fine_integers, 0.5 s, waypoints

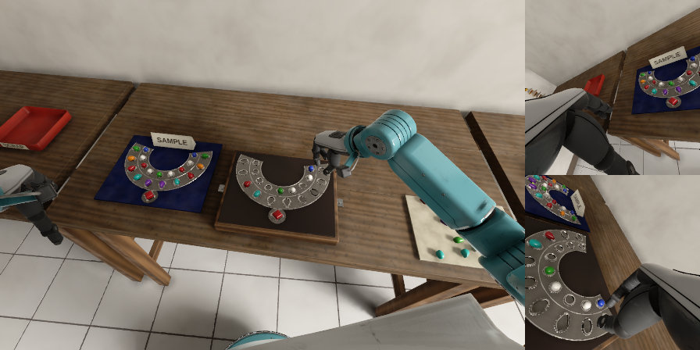R 489 -251 88, 2 0 -100, 95 30 2, 8, tips 15 30 125, 15 64 127, 6 43 74. L 412 302 199, 2 1 -100, -94 -34 -2, 96, tips 15 12 123, 21 -106 124, 4 -106 125. Base. Head -12 53. Camera 122 -15 593, 59 -13 -80, -21 -98 0
48921,-25074,8835,18446,25269,147,850,1500,3033,12468,1522,6420,12653,640,4345,7431,41250,30243,19926,-25572,17967,-139,9600,1519,1201,12309,2119,-10568,12423,407,-10622,12529,0,0,0,-2110,9253

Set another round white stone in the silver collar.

42675,-43463,12266,20977,23287,185,1020,1504,2852,12477,1467,6422,12570,638,4345,7474,41239,30213,19940,-25568,17961,-133,9600,1519,1201,12309,2119,-10568,12423,407,-10622,12529,3,2,0,-2113,9254
